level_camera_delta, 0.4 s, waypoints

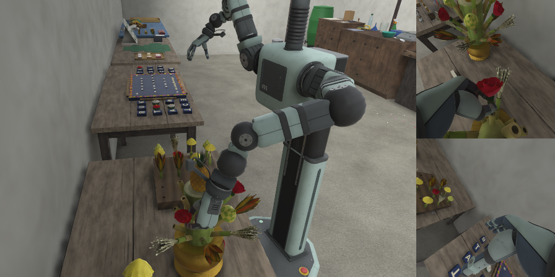R -37 354 1526, 0 100 0, -90 0 -43, 81, tips 13 -10 103, 18 89 104, 3 90 105, -11 90 102. L -35 550 569, -54 72 43, -6 -54 84, 1, tips 13 -29 104, 14 -48 105, 6 -37 53, -8 -37 47. Base. Camera 1513, 1 47 88, 100 -3 0

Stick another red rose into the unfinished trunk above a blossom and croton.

R500500500500500500500 L503509506500500500501t500501500i500499500m500500500r500500500 B500500500
